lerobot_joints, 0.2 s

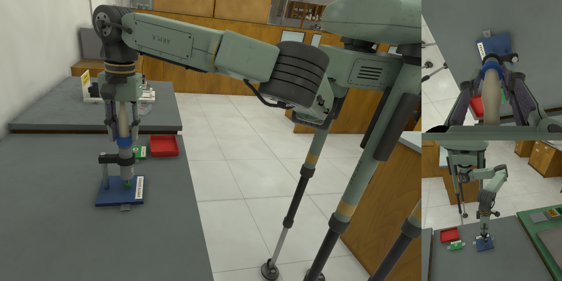R joints -62 112 87 86 68 94 -114, 749 148 185, 0 0 -100, 100 -3 0, 37. Torso joints 573. Base. Camera 556 690 467, -4 -89 -46, -99 -1 11
{"j1.pos": -62.0, "j2.pos": 112.4, "j3.pos": 86.8, "j4.pos": 86.4, "j5.pos": 67.5, "j6.pos": 94.2, "j7.pos": -114.5, "grip.pos": 31, "t1.pos": 572.8, "forward.pos": 0.0, "left.pos": 0.0, "turn_left.pos": 0.0}

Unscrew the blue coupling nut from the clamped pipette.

{"j1.pos": -62.1, "j2.pos": 113.3, "j3.pos": 87.8, "j4.pos": 86.4, "j5.pos": 66.7, "j6.pos": 93.3, "j7.pos": -142.3, "grip.pos": 23, "t1.pos": 573.4, "forward.pos": -0.3, "left.pos": 0.0, "turn_left.pos": 0.0}
